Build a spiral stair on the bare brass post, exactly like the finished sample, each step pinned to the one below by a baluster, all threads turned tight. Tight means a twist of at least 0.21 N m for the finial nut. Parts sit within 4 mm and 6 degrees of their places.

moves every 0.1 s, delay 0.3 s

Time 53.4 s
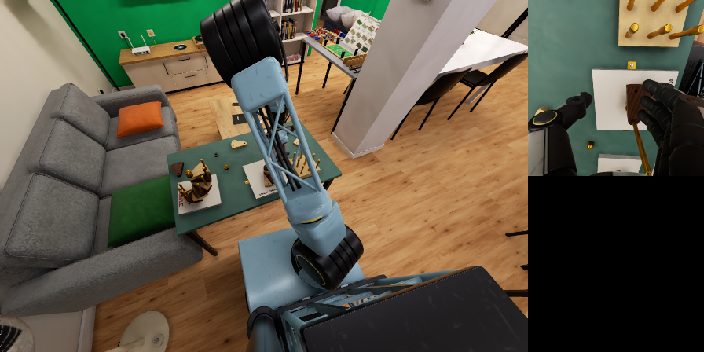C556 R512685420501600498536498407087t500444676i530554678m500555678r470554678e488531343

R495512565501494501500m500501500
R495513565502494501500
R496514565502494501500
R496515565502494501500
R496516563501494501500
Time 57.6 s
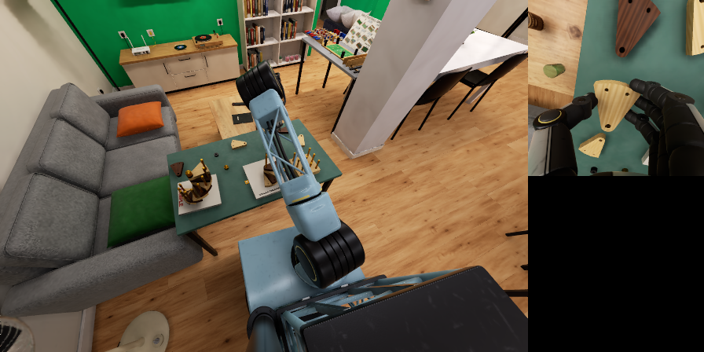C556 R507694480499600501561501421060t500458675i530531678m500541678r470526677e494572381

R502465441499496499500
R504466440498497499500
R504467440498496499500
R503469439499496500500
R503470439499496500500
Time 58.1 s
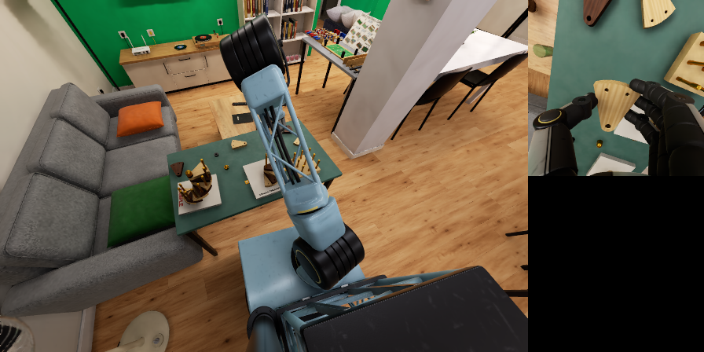C556 R508675450499600501566502425060t500458675i530531678m500541678r470526677e491542359

R503473439498496499500
R503477442498496499500
R502487454
R503496469499498499500
R501502485
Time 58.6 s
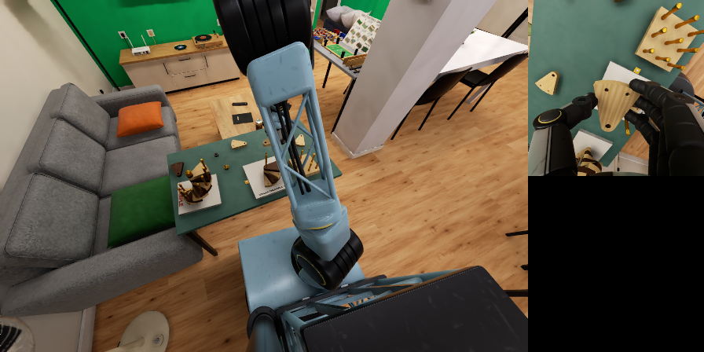C556 R510660419499600501571501430060t500458675i530531678m500541678r470526677e497520333

hold
R500500499499500500500
hold
hold
R500503500499500500500
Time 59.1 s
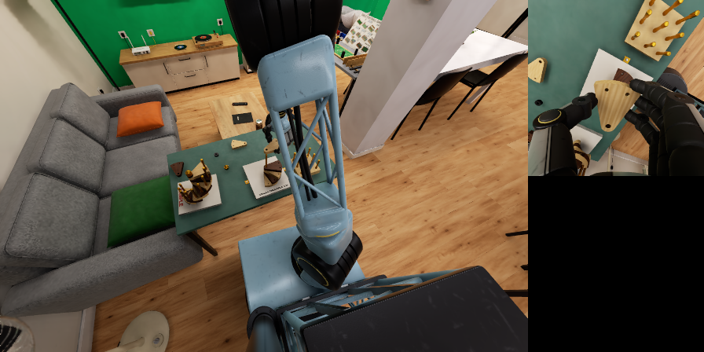C556 R511659407500600501573500432061t500458675i530531678m500541678r470526677e501513321

R500507500
R500511501
R500512500
R500513500
R500512500t500525494i500489497m500475495r500493499
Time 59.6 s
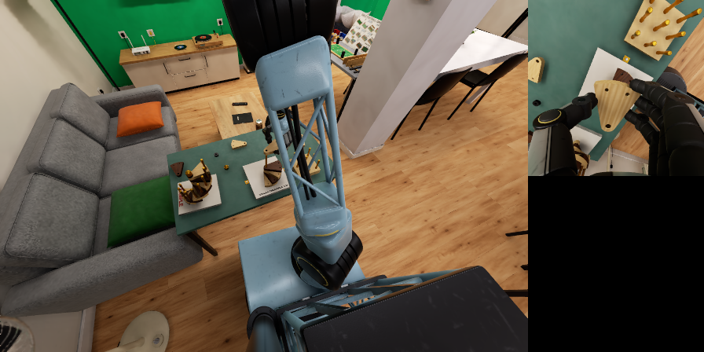C556 R511661407500600499573499432061t500458675i530531678m500541678r470526677e500513323

R501508500
hold
hold
hold
R500512500
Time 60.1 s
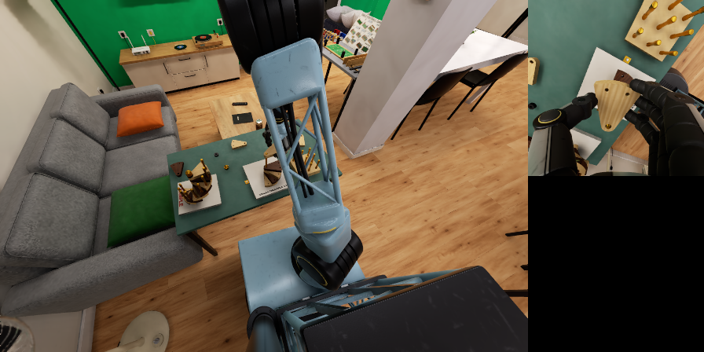C556 R511666407500600499573499432061t500458675i530531678m500541679r470527677e499516327

R500524500
R500534500499501500500
R500536500
R500535500500500500500
R500531500
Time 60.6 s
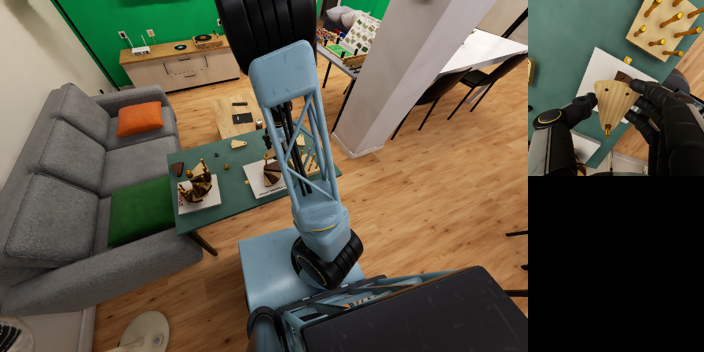C556 R511673407500600499573499432061t500457675i530531678m500541679r470527677e498518330

R500523500
R500515500
R501506500
hold
hold
